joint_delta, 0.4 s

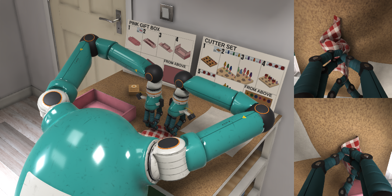R joints 115 62 -66 122 103 -89 -77, 408 -79 77, -4 10 -99, -96 27 6, 0, tips 0 -5 144, 12 5 146, -12 6 146. L joints 136 50 -89 116 -72 76 89, 402 11 74, -1 -4 -100, 100 -6 -1, 0, tips 0 2 143, 12 -9 143, -12 -3 147. Torso joints 343. Base. Camera -549 -569 897, 71 46 -53, 55 -84 0

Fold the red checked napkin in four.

R470486482455458513460500t500521487i500482490m500480490 L465489481457466488461500t500481488i500509497m500522487
